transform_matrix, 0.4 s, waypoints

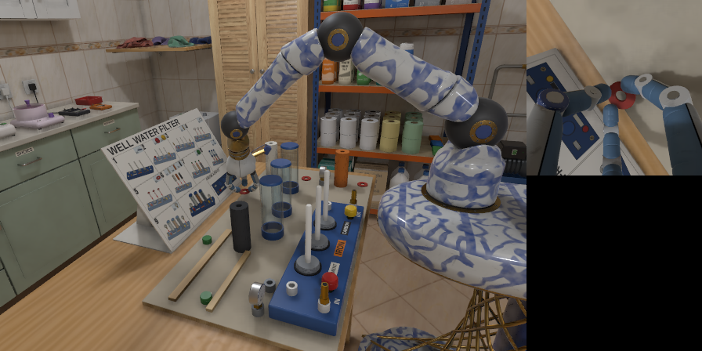R 636 -49 850, 14 -39 -91, -32 85 -42, 20, tips 0 -12 144, 19 5 147, -20 7 147. Base. Camera 215 794 1308, 35 -84 -41, -93 -37 -4
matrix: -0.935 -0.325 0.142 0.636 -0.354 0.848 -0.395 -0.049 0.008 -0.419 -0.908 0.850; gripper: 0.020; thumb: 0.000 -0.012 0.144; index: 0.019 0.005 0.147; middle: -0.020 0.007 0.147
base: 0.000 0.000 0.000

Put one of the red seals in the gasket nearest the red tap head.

matrix: -0.935 -0.325 0.142 0.612 -0.355 0.848 -0.395 -0.024 0.008 -0.419 -0.908 0.938; gripper: 0.006; thumb: 0.000 -0.015 0.145; index: 0.010 0.005 0.144; middle: -0.011 0.006 0.144
